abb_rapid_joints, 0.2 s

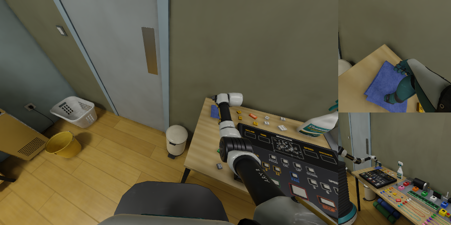R joints 47 9 47 1 -56 7, 672 -336 31, 0 0 -100, 98 -21 0, 77, tips 15 1 124, 21 93 126, 4 93 125, -12 94 122, -27 95 107. Torso joints 399. Base. Camera 77 0 649, 66 4 -75, 5 -100 0
MoveAbsJ [46.6,8.6,47.1,1.4,-56.5,7.4], vmax, fine, tool0;
g_MoveTo 77.2;
Set_thumb [15.4,0.6,124.5];
Set_index [21.2,92.7,125.7];
Set_middle [4.1,93.1,125.3];
Set_ring [-12.4,93.8,121.7];
Set_little [-27.3,94.9,106.8];
Set_torso [398.8];
Set_base [0.0,0.0,0.0];

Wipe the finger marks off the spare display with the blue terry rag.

MoveAbsJ [46.8,8.4,44.8,1.2,-54.3,7.5], vmax, fine, tool0;
g_MoveTo 77.6;
Set_thumb [15.5,0.6,124.5];
Set_index [21.2,93.6,125.4];
Set_middle [4.4,93.5,125.3];
Set_ring [-12.4,93.2,121.7];
Set_little [-27.2,94.9,106.7];
Set_base [0.0,-0.2,0.0];
